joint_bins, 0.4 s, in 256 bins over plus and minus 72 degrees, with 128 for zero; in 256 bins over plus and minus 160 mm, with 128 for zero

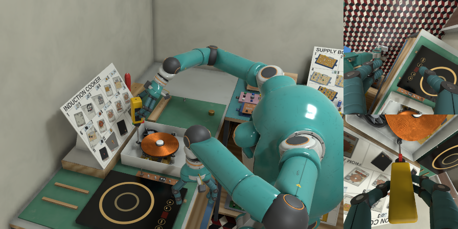R joints 82 67 -53 108 -110 66 127, 584 -155 219, 58 29 -76, -44 90 0, 35, tips 0 -25 145, 12 27 146, -12 26 147. L joints 87 94 -58 129 -72 92 68, 340 292 198, -1 0 -100, 98 18 -1, 78, tips 0 48 146, 12 -47 147, -12 -47 147. Torso joints 468. Base. Camera 366 1004 976, 5 -83 -55, -100 -7 1

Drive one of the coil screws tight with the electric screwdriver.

128 128 128 128 128 128 128 41 128 128 128 128 128 128 128 127 127 128 128 128 128 128 128 128 158 128 128 128 128 128 128 128 128 128 128 128 128 128
